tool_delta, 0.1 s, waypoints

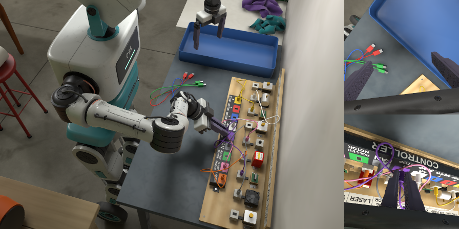R 219 1052 707, 71 71 -1, 1 0 100, 12. L 171 947 1139, 0 100 0, 82 0 57, 128. Base. Camera 1124, 0 80 60, 100 -1 0

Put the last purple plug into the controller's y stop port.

R496500504500500500489 L499500500499500500500 B500500500
